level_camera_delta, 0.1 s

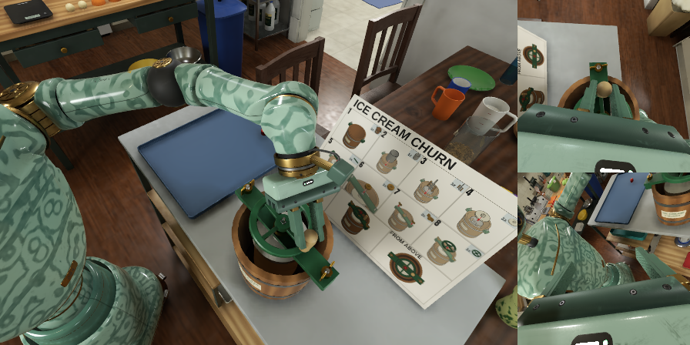R -251 339 27, -6 55 83, 91 37 -18, 110. L 102 448 218, 22 82 -53, -91 -2 -41, 25. Base. Camera 686, 3 78 62, 100 -4 0

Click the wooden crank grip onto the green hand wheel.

R500500501 L501510500506500504475 B500500500
